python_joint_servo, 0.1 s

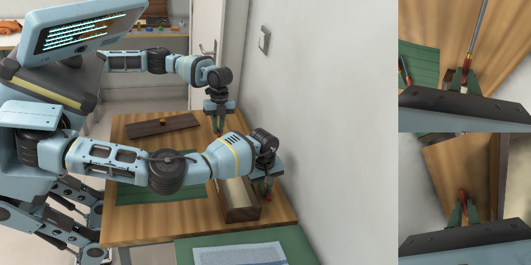R joints 110 20 -74 45 70 -81 -70, 726 -247 18, 19 0 -98, -98 -7 -19, 14. L joints 118 10 -82 64 90 -88 -34, 613 18 86, 0 -17 -99, 100 4 -1, 14. Torso joints 346. Base. Camera 367 -944 787, 14 80 -59, 99 -15 3
right.servo_j([1.927, 0.358, -1.294, 0.793, 1.216, -1.416, -1.228])
right.gripper.move(0.014)
left.servo_j([2.066, 0.179, -1.427, 1.122, 1.570, -1.531, -0.589])
left.gripper.move(0.014)
torso.move(0.346)
base.move(0.000, 0.000, 0.000)

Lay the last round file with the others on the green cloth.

right.servo_j([1.926, 0.356, -1.294, 0.790, 1.216, -1.414, -1.230])
right.gripper.move(0.000)
left.servo_j([2.089, 0.163, -1.415, 1.242, 1.582, -1.554, -0.460])
left.gripper.move(0.000)
